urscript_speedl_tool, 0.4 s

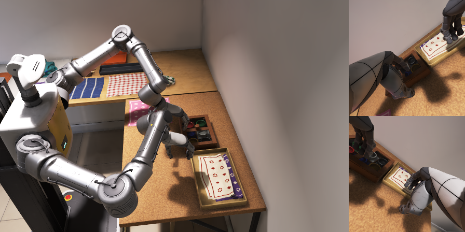R -12 909 862, 4 100 0, 99 -4 10, 57, tips 13 14 134, 25 88 135, 7 87 136, -11 88 131. L -25 909 1037, 4 100 0, -99 4 -9, 57, tips 13 -14 134, 25 -88 135, 7 -88 136, -12 -88 131. Base. Camera 1805, -2 63 78, 100 4 0

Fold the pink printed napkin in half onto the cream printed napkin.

speedl(in_tool([0.163, -0.096, 0.001, 0.04, 0.00, -0.02]), a=5) # right
rq_move(114) # right
set_thumb([0.000, 0.000, 0.000]) # right
set_index([0.000, 0.000, 0.000]) # right
set_middle([0.000, 0.000, 0.000]) # right
set_ring([0.000, 0.000, 0.000]) # right
speedl(in_tool([-0.162, 0.098, 0.001, -0.02, -0.01, -0.02]), a=5) # left
rq_move(114) # left
set_thumb([0.000, 0.000, 0.000]) # left
set_index([0.000, 0.000, 0.000]) # left
set_middle([0.000, 0.000, 0.000]) # left
set_ring([0.000, 0.000, 0.000]) # left
set_base([0.000, 0.000, 0.000])
